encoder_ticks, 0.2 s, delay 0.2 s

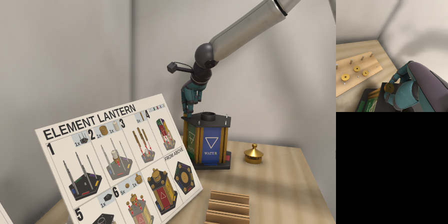R joints 24 35 10 92 -56 38 87, 584 -236 965, 0 0 -100, 45 -89 0, 10, tips 15 30 124, 16 64 125, 7 45 70, -10 42 62, -22 41 56. Torso joints 684. Base. Camera 432 821 1255, 20 -94 -26, -98 -21 3
2325,2451,2158,3099,1413,2482,3034,10,15,30,124,16,64,125,7,45,70,-10,42,62,-22,41,56,684,0,0,2048

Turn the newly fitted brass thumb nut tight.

2325,2451,2158,3099,1414,2483,3034,16,14,25,124,18,68,126,7,45,70,-10,42,62,-21,41,55,684,0,0,2048
